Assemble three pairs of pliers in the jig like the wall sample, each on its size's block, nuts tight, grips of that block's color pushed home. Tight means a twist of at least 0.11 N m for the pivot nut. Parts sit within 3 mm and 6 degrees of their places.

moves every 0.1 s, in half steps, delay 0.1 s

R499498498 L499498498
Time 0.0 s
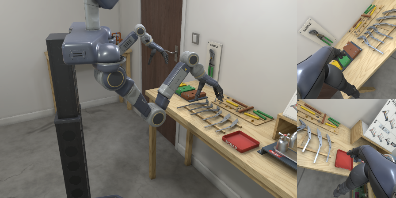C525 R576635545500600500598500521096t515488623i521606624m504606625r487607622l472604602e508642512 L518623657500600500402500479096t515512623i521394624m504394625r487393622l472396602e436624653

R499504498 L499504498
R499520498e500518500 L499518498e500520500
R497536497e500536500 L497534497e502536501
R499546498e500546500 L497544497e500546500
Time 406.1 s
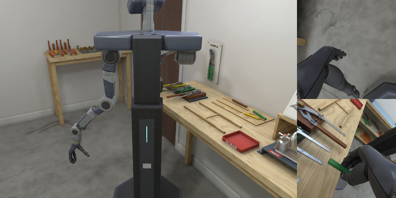C525 R519680679500600500547500411012t515532624i524559626m506559625r490542556l478542551e566592681 L386783619547588490586452483096t515512623i521394624m504394625r487393622l472396602e441673610

hold
hold
R501506496
R499512498499498502500
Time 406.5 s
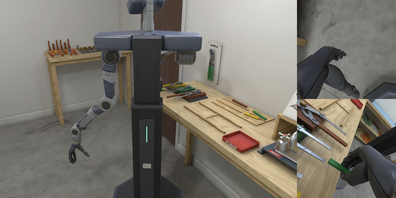C525 R519681679500600500547500411012t515532624i524559626m506559625r490542556l478542551e565592681 L386783619547588490586452483096t515512623i521394624m504394625r487393622l472396602e441673610

R500514500
R505512503500498500500
R511506505500498500500
R515500506
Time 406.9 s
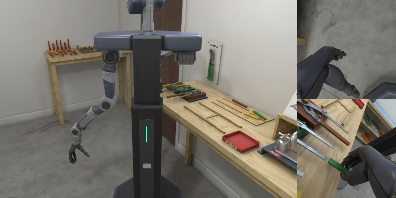C525 R520683679500600500548500412012t515532624i524559626m506559625r490542556l478542551e565594681 L386783619547588490586452483096t515512623i521394624m504394625r487393622l472396602e441673610

R517500505
R519500507
R526500511e513490497
R535498515
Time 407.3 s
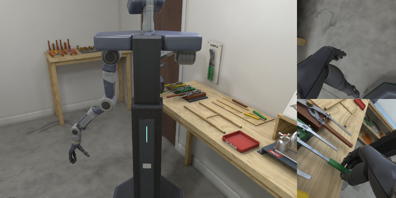C525 R524684682499600500548500412012t515532624i524559626m506559625r490542556l478542551e568594681 L387783619547588490586452483096t515512623i521394624m504394625r487393622l472396602e441673610

R542498519
R548500523
R550500523
R546500520
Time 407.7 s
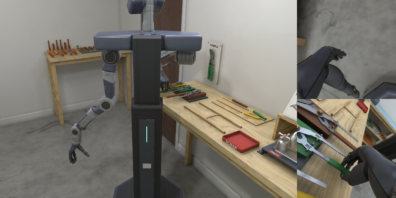C525 R534683686499600499548500412012t515532624i524559626m506559625r490542556l478542551e575593680 L387783619547588490586452483096t515512623i521394624m504394625r487393622l472396602e441673610

R542500519
R535500517e524514494
R520500509
hold
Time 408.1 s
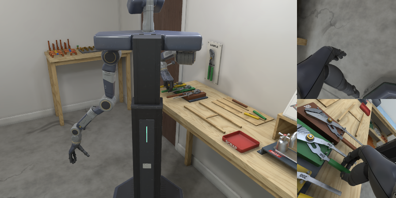C525 R541683690499600499548500412012t515532624i524559626m506558625r490542556l478542551e580595678 L387783619547588490586452483096t515512623i521394624m504394625r487393622l472396602e440673610

hold
hold
Rt501506499i499497499m500497499
Rt499500500i500499500m500499500
Rt500498500i500502500m500502500
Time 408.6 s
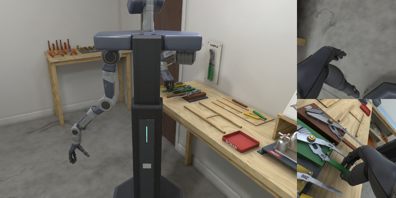C525 R541683690499600500548500412013t515531625i524559626m506559625r490542556l478542551e580595678 L386783619547588490586452483096t515512623i521394624m504394625r487393622l472396602e440673610

Rt500498500i500503500m500503500
Rt500497500i500504500m500504500
Rt500497500
Rt500499500i500502500m500503500
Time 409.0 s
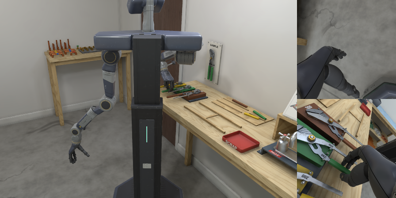C525 R541684690499600500548500412019t514528624i524563626m506561625r490542556l478542551e579595678 L386783619547588490586452483096t515512623i521394624m504394625r487393622l472396602e440673610

Rm500503500
Rm500504501
Rm500504501
R490498489
R467498477m500505501
R447500467502502501500
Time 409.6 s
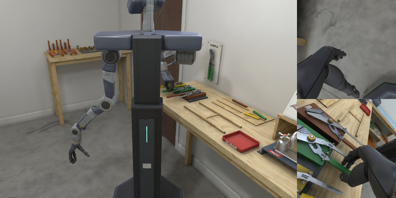C525 R538683689500600500548500412020t514528624i524564626m506562625r490542556l478542551e578595679 L387783619547588490586452483096t515512623i521394624m504394625r487393622l472396602e440673610

R437500463e462508511
R441500464501502498500i500501500m500504501r500500501e458502510
R448500470i500502500m500499500r500498503l500498504
R463500482500502500500t501506500i500493500m500495500r500498510l501497508
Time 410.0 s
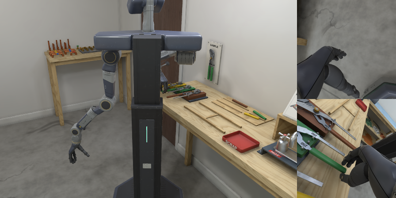C525 R526683682501600500547500412022t514528624i524564626m506567626r490542557l478542551e570596681 L386783619547588490586452483096t515512623i521394624m504394625r487393622l472396602e441673610

R483500495i500493500l501498508
R495500505i499492499m500495500
R498500508t500505500i499492499m500495500
R498500506t500504500m500495500
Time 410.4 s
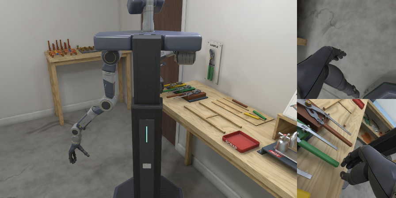C525 R522684682501600500546500411010t515534624i524557626m506561626r490540566l479539560e568597681 L386783619547588490586452483096t515512623i521394624m504394625r487393622l472396602e441673610

R501500502t500505500i500495500m500495500
R506500502t500505500i500497500m500494500
R508500500t500505500m500494500
R510498501m500497500
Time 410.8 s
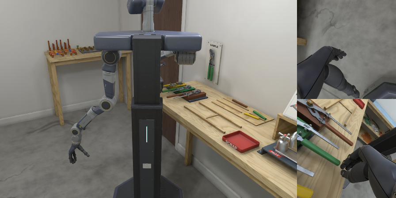C525 R522684683500600500546500411000t515539625i524551626m506555626r490540566l479539560e568598681 L386783619547588490586452483096t515512623i521394624m504394625r487393622l472396602e441673610

R512498503t501510496i499495498m500495497r500500499l500500499
R513498506t502523490i497488495m499490494r500500497l500500497
R515500506t504534481i495482491m499484490
R520500509t504526487i496486494m499489494r500500497l501501497
